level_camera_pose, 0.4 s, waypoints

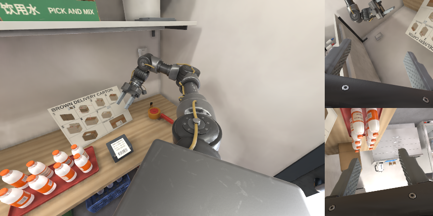R -222 366 501, -49 59 -64, 80 2 -60, 60. L -477 196 139, 56 22 80, -70 64 31, 84. Base. Head -68 38. Camera 660, 0 61 79, 100 0 0
R445591375451559436580502440060 L381549285556522580430564531084 B500500500 E500500

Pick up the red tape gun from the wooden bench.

R464606387462577448555473421060
